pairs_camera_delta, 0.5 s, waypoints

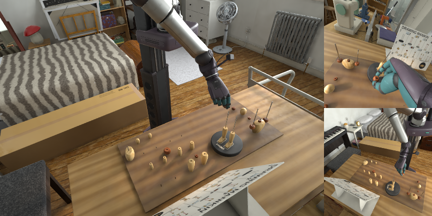R 288 -15 849, 35 68 64, 18 63 -76, 6, tips 15 32 124, 15 63 125, 7 44 63, -10 42 56, -22 41 51. Base. Camera 721, -8 -76 -64

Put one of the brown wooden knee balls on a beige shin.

position x=-22 y=+5 z=-109 rotation rx=+1.9 ry=+17.1 rz=+14.7 grip=-6 thumb thumb_x=+1 thumb_y=+12 thumb_z=-3 index index_x=+2 index_y=-10 index_z=-3 middle middle_x=+0 middle_y=+0 middle_z=+0 ring ring_x=+0 ring_y=+0 ring_z=+0 little little_x=+1 little_y=+0 little_z=+0 | base forward=+0 left=+0 turn_left=+0.0
